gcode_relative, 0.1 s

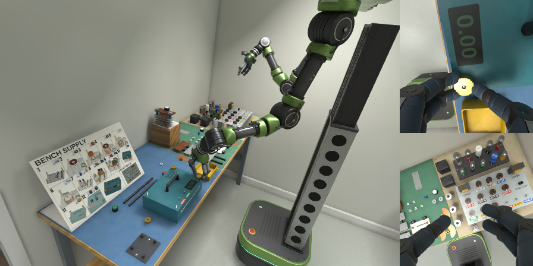R 534 -266 1243, 37 -4 -93, -26 -96 -6, 42, tips 0 -30 145, 12 29 147, -12 29 146. L 441 525 894, -4 0 -100, 98 -20 -3, 13, tips 0 15 144, 12 -16 146, -12 -14 146. Base. Camera 110 1299 1556, 36 -81 -46, -89 -45 9

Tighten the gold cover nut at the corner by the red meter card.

T1 G91 G1 X0.0 Y0.0 Z0.0 A0.0 B0.0 C0.0 S41.6
T2 G91 G1 X0.0 Y0.0 Z0.0 A0.0 B0.0 C0.0 S0.0
T2 M100 (thumb) 0.0 14.6 11.2
T2 M100 (index) 0.0 -13.2 8.4
T2 M100 (middle) 0.0 -12.5 8.7
